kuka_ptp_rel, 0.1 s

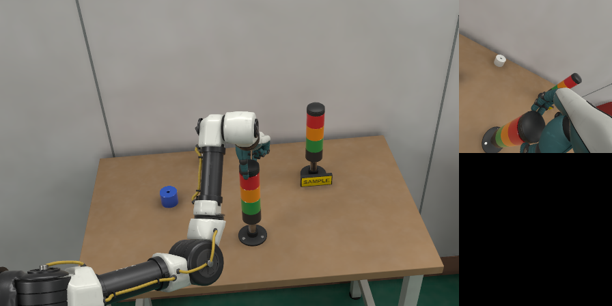R joints 51 50 82 40 -95 4, 526 -571 1083, -1 -1 -100, 97 -25 -1, 56, tips 15 11 124, 24 82 125, 7 82 125, -9 40 66, -21 39 59. Torso joints 325. Base. Camera -618 -553 2021, 79 2 -61, -2 -100 -6

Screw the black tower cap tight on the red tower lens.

PTP_REL {A1 3.29, A2 -0.44, A3 -4.52, A4 3.14, A5 -1.84, A6 -9.50}
GRIP(47.9)
SET_thumb({thumb_x 0.1, thumb_y 1.5, thumb_z 0.0})
SET_index({index_x 0.0, index_y -1.9, index_z 0.0})
SET_middle({middle_x 0.0, middle_y -1.9, middle_z 0.0})
